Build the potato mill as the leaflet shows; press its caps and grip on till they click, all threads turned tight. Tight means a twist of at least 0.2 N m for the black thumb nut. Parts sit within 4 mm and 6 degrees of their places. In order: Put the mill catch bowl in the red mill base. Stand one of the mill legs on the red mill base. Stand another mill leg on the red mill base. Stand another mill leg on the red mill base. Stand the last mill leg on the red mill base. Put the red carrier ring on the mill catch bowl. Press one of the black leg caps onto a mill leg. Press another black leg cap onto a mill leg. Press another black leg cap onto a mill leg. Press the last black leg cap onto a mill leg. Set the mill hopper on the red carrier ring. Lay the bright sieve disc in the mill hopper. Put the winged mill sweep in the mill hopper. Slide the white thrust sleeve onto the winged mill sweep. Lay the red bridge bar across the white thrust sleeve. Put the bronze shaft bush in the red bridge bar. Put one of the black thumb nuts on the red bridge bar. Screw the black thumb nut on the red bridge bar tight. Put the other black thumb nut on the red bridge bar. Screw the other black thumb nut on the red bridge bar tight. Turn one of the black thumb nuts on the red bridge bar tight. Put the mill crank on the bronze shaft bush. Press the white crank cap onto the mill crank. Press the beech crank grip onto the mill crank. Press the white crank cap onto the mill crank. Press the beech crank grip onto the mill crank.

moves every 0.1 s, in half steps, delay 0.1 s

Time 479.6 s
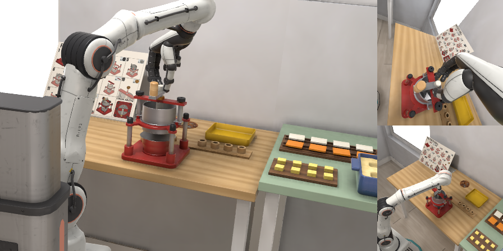C517 R486583633501600500441500581035t521538676i533594678m509594678r486558593l469556584e447549534

R486430451t500499500
R480446432
R478470428500500500500
R482498442
R490518465
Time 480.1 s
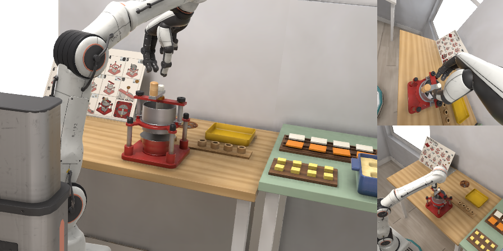C517 R482569621501600501441500581042t521535676i534598678m509598678r486557594l470555584e442547527

R497522485
hold
R498502499
hold
hold
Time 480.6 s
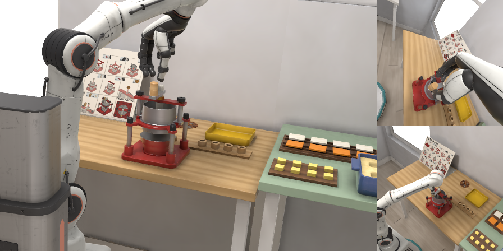C517 R481572616501600501441500581042t521535676i534598678m509598678r486557594l470555585e439546523

hold
R501508498
R501520498
R501526498
R501524498
